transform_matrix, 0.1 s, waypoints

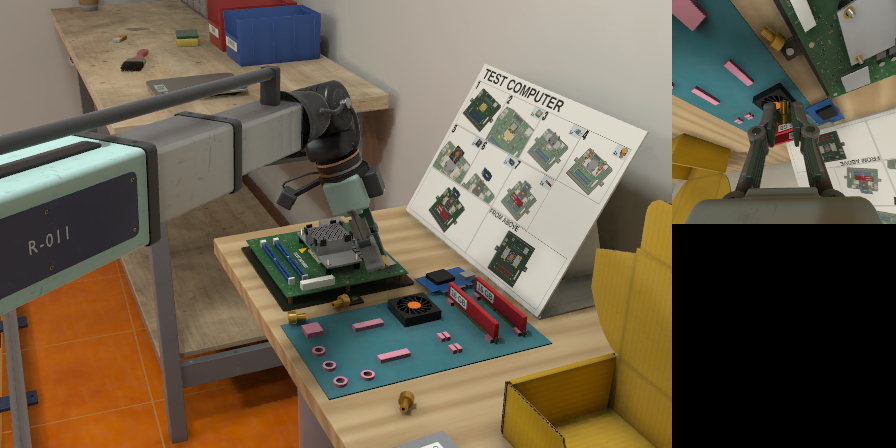R 661 433 83, 29 -18 -94, 52 85 0, 17. Base. Camera 205 -542 628, 34 84 -42, 93 -38 -1
matrix: -0.803 0.519 0.292 0.661 0.488 0.855 -0.176 0.433 -0.342 0.001 -0.940 0.083; gripper: 0.017
base: 0.000 0.000 0.000

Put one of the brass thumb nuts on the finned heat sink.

matrix: -0.552 0.504 0.664 0.632 0.327 0.864 -0.383 0.562 -0.767 0.006 -0.642 0.095; gripper: 0.000
